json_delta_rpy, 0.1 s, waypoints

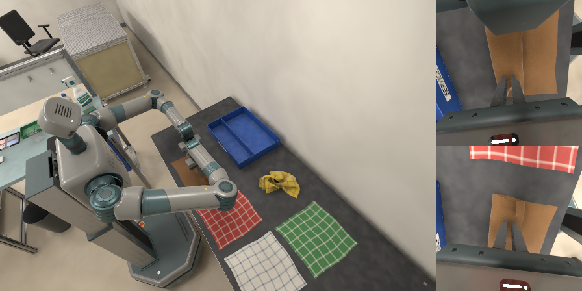R 476 -54 33, 0 1 -100, -100 0 0, 13. L 493 77 33, 0 0 -100, -100 0 0, 13. Base. Camera 322 -797 1150, 23 60 -77, 85 -50 -13

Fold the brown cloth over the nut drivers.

{"right": {"position": {"x": -24.3, "y": 0.2, "z": -1.6}, "rotation": {"roll": -0.4, "pitch": -0.4, "yaw": 0.0}}, "left": {"position": {"x": -24.8, "y": 0.1, "z": -2.2}, "rotation": {"roll": -0.1, "pitch": -0.4, "yaw": 0.0}}, "base": {"forward": 0.0, "left": 0.3, "turn_left": 0.0}}
